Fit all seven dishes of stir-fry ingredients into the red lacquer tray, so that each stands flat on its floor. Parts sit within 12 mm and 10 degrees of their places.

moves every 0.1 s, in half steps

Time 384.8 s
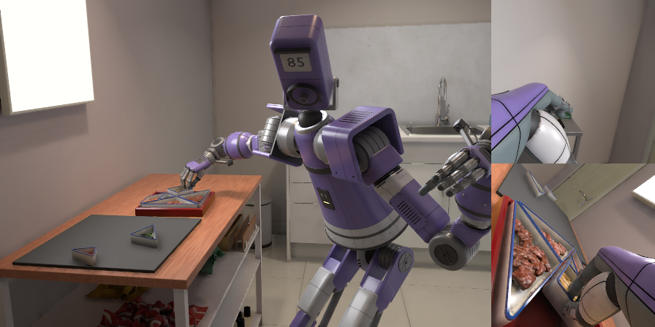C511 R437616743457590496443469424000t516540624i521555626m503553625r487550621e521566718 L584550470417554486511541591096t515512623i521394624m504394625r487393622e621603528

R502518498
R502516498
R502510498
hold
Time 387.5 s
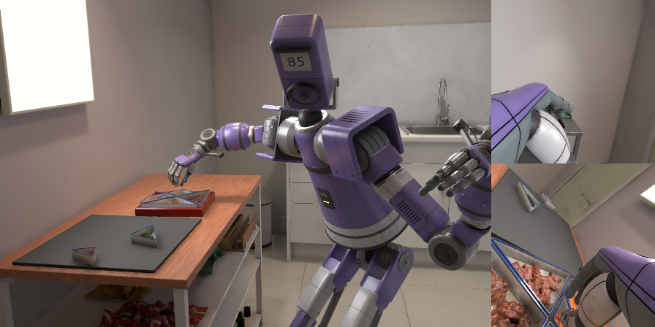C511 R429606719463593496442474423016t515531624i521563625m504563625r487563622e527557719 L584550470417554486511541591096t515512623i521394624m504394625r487393622e621603528

R463500399499498492500
R466500401499498494500
R466500401501498494500
R463498399501498492500
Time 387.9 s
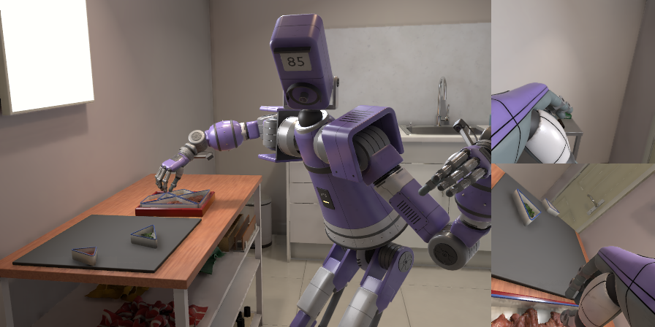C511 R421606697469595496441477422016t515531624i521563625m504563625r487563622e520551720 L584550470417554486511541591096t515512623i521394624m504394625r487393622e621603528

R463500397501498492500
R463500397501498494500
R465500399499500494500
R466498401499500492500
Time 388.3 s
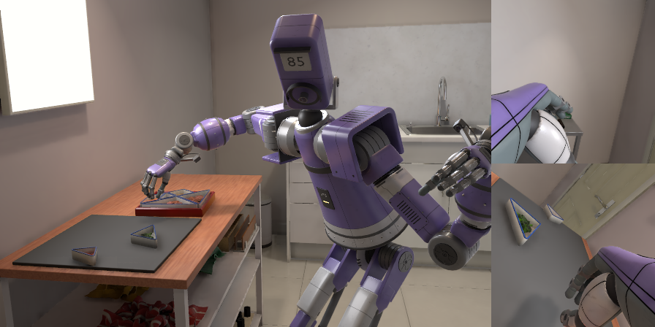C511 R414606674474597497441482422016t515531624i521563625m504563625r487563622e506545718 L584550470417554486511541591096t515512623i521394624m504394625r487393622e621603528

R466498401501498492500
R463500399501498492500
R463500399501498492500
R464498401501498494500
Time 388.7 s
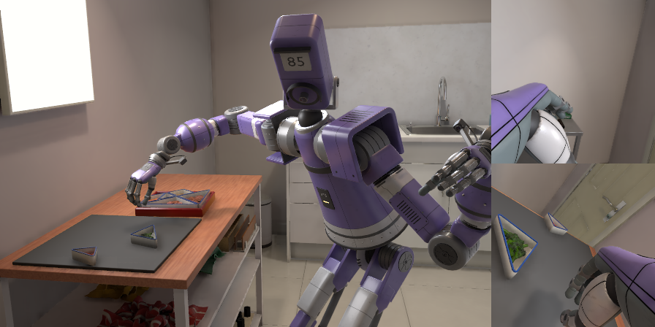C511 R406606652481598497441486421016t515531624i521563625m504563625r487563622e489545711 L584550470417554486511541591096t515512623i521394624m504394625r487393622e621603528

R465500397501498494500
R465500399501498494500
R463500399501498492500
R463498399501498492500
